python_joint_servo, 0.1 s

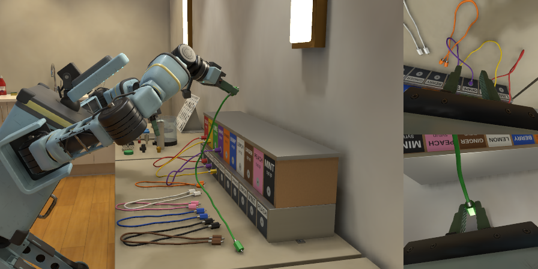R joints 149 42 -78 88 -105 68 -144, 677 -217 452, 84 22 -49, -25 97 0, 19. L joints 151 64 -95 118 98 -92 55, 481 302 229, 26 -1 -96, 1 100 -1, 38. Torso joints 308. Base. Camera 298 -1491 557, 21 96 -19, 98 -21 -1
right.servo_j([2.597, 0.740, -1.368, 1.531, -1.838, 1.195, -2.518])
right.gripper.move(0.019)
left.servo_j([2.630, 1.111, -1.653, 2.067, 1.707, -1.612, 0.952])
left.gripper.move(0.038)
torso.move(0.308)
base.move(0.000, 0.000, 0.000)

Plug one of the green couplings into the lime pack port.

right.gripper.move(0.000)
